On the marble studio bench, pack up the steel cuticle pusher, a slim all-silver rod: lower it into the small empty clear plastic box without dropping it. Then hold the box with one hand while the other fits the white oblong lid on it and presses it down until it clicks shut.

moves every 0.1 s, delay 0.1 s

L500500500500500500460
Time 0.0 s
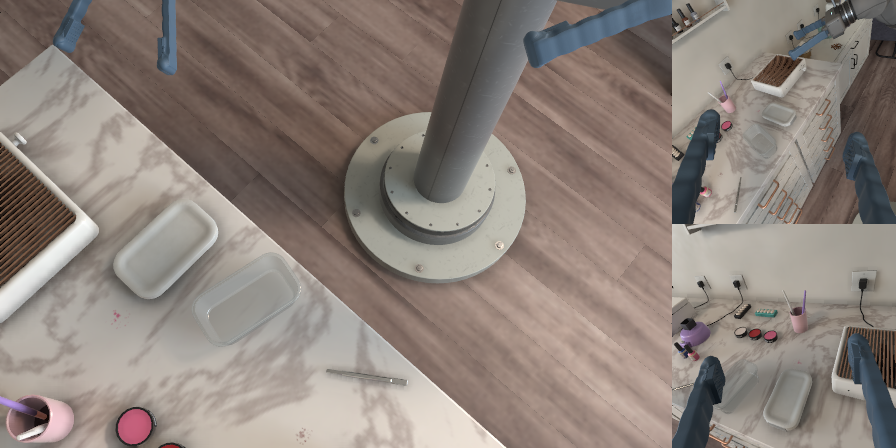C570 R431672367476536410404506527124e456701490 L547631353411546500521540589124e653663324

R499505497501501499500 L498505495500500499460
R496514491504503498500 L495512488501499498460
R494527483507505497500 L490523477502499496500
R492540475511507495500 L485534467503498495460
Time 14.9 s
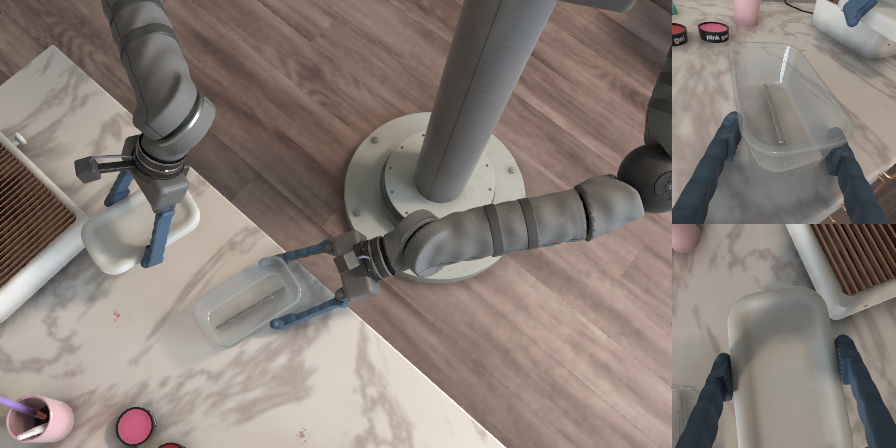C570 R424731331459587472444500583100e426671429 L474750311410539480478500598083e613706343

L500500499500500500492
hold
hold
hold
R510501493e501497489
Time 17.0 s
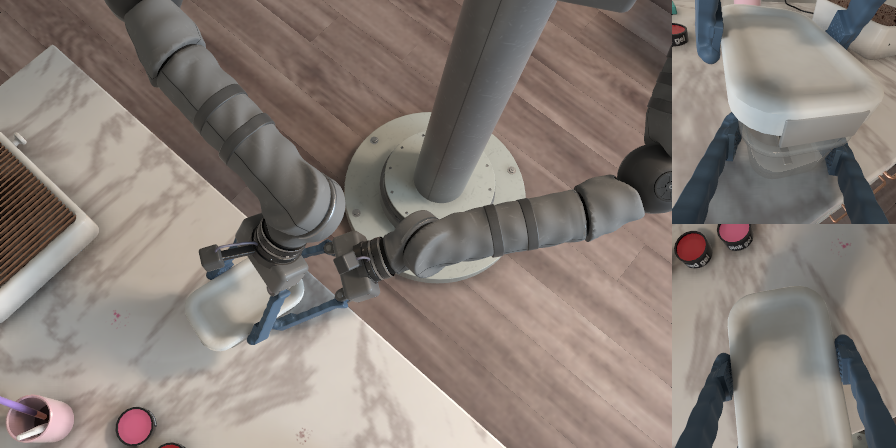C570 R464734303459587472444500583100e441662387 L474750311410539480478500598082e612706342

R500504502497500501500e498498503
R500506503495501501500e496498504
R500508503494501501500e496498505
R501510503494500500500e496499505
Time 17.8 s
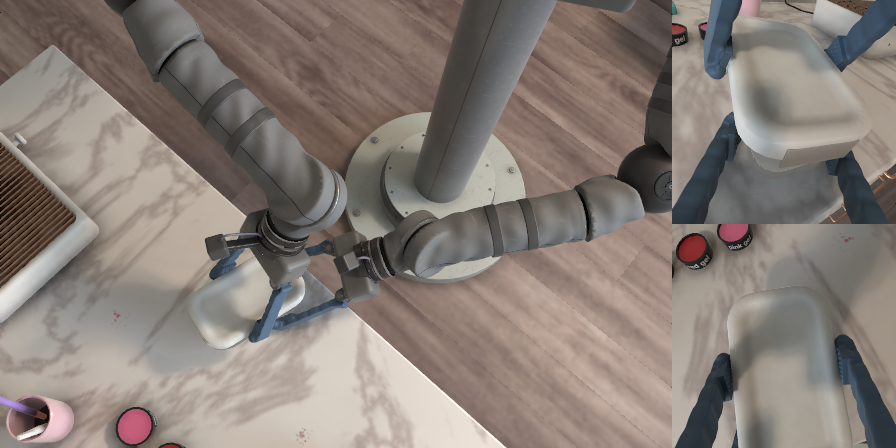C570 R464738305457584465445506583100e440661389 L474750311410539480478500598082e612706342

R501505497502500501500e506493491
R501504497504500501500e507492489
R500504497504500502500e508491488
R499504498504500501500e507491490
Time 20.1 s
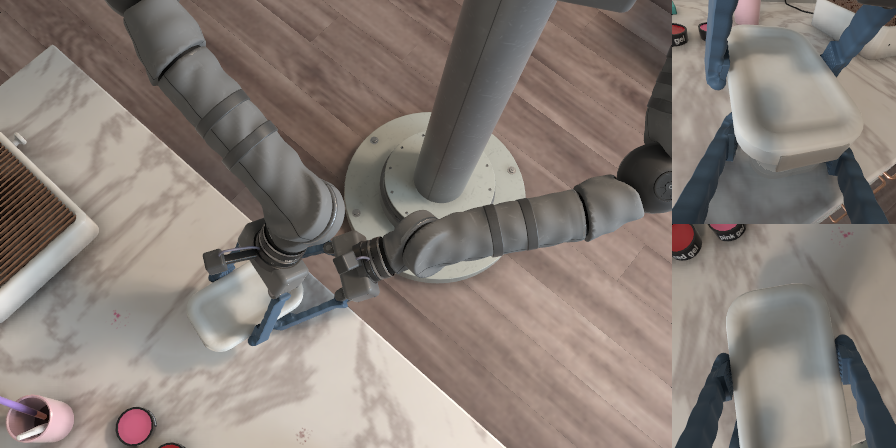C570 R464740304458586472445500583100e443655384 L474750311410539480478500598082e612706342

R500501499501500498500
R500503499502500497500
R500504500502500497500
R500505500502500496500
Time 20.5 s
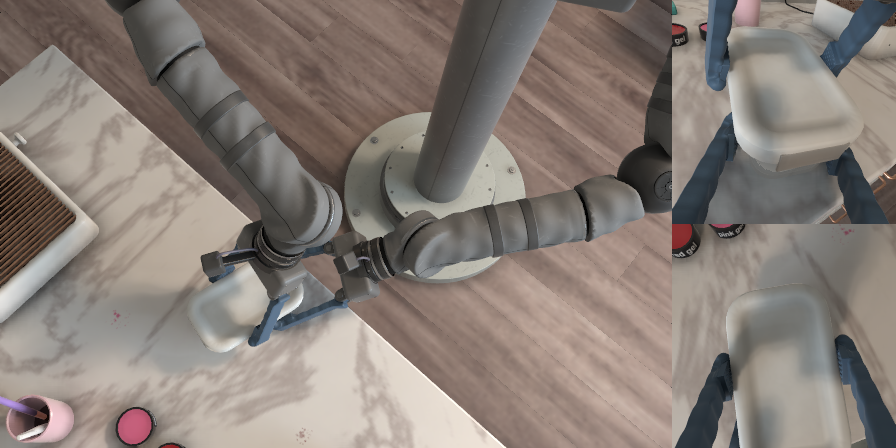C570 R464741304460588474445500583100e443655384 L474750311410539480478500598082e612706342

R500505500502500497500 L500500501
R500505500502500497500
R500504500
hold
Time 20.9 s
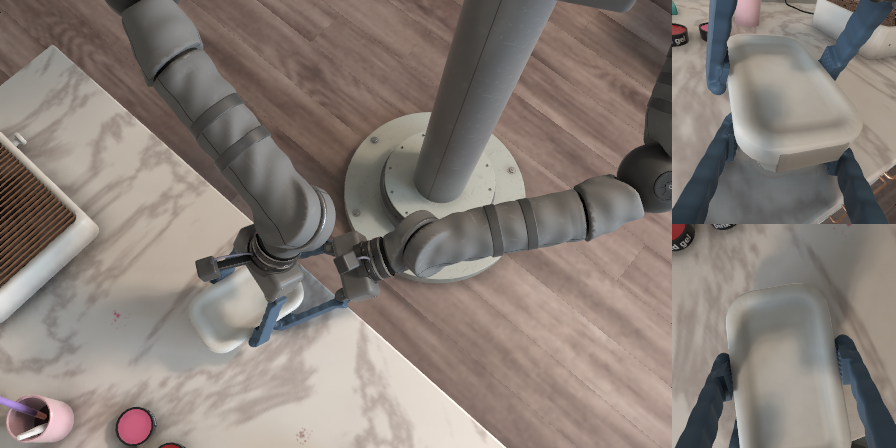C570 R464742304463590476445500583100e443656385 L474750311410539480478500598082e612706343

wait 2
R500505500
R500508500
R500513500
R500518500
R500521500
R500523501
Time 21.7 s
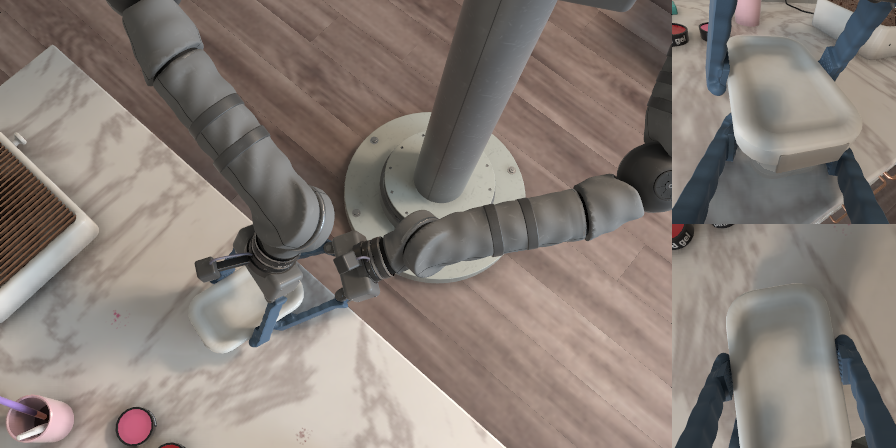C570 R464742304463590476445500583100e443656385 L474750311410539480478500598082e612706342

hold
L500500501500501500504
hold
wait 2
R499501499500500500500 L499501499500500500500
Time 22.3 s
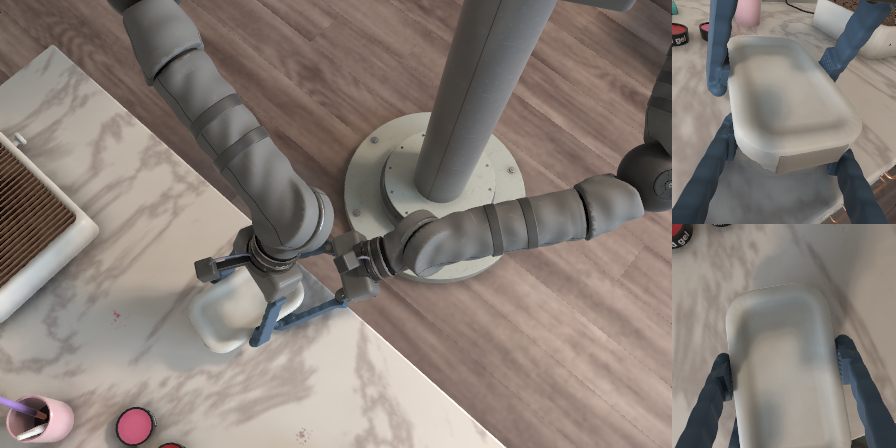C570 R464742304464590476445500583100e443656385 L474750311410539479478500597082e612706343

hold
hold
R500501499 L500501499
R500501499 L500501499
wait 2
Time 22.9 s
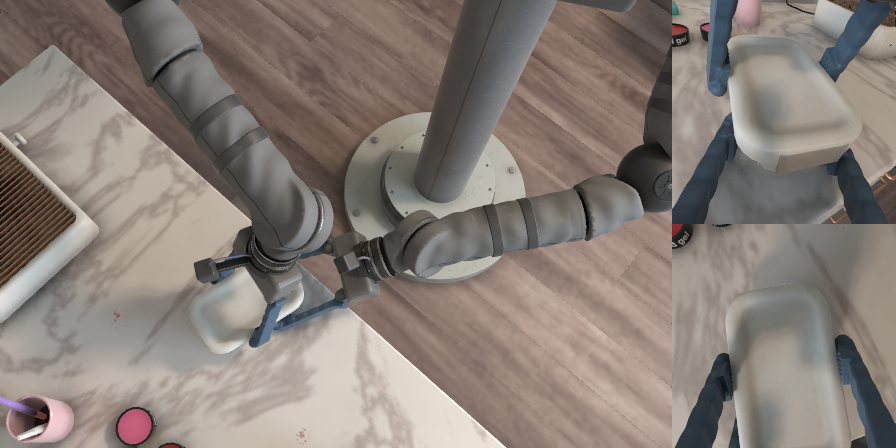C570 R464742304464590476445500583100e443656385 L474750311410539479478500597082e612706343

R500499499
hold
R500497499
hold
L500501500
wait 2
R500497500
R500496500
hold
R500496500
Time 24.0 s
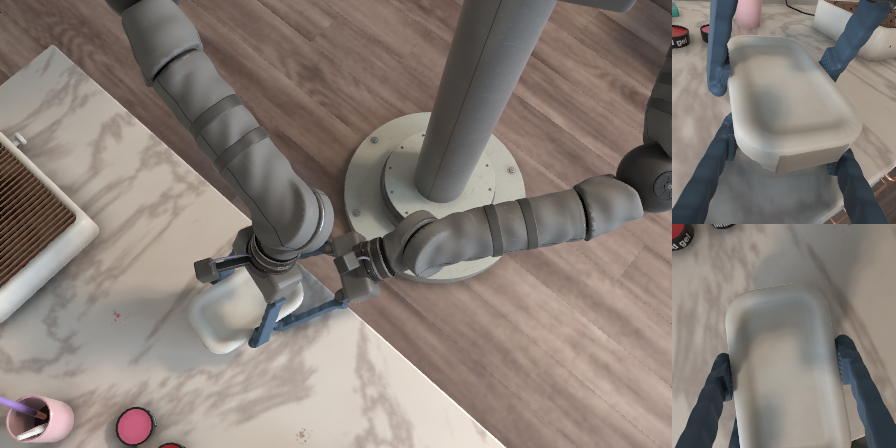C570 R464742304463590476445500583100e443656385 L474749311410538479478500597082e612706343

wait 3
R501500500
R501502500500500499520 L501504500501500499540
R501503500 L501504500501500499540
L501502500501500499540
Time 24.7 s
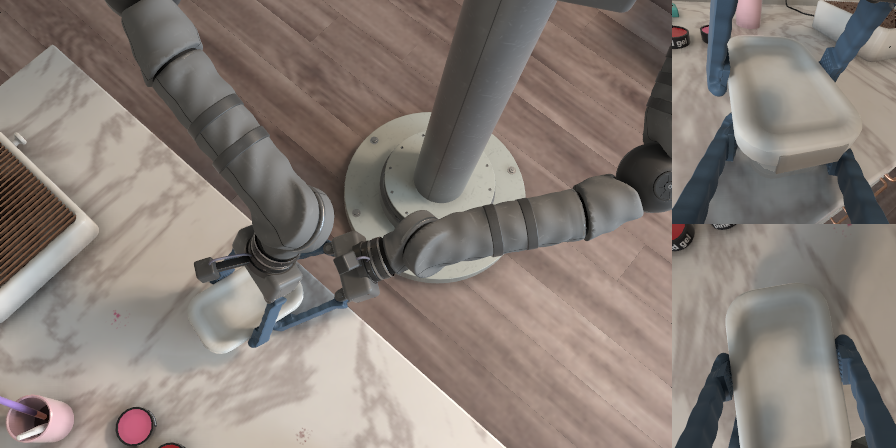C570 R464742304464590476445500583100e443656385 L474750311410538479478500597082e612706343

L500501500500500499540
L500499500500500500500
hold
R500499501 L501499500
